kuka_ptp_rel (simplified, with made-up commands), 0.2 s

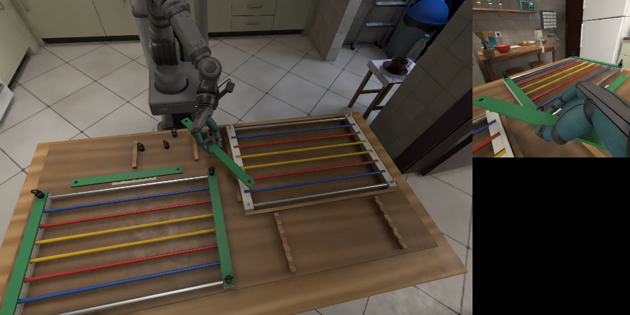R joints 2 10 26 112 98 -34 -20, 573 122 88, 64 38 -67, 52 -86 1, 10, tips 13 23 104, 13 55 105, 5 35 57. Torso joints 357. Base. Camera 971 75 612, -56 16 -82, 19 98 6

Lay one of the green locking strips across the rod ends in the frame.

PTP_REL {A1 -5.39, A2 6.66, A3 1.40, A4 -7.97, A5 1.80, A6 -13.39, A7 2.37}
GRIP(0.0)
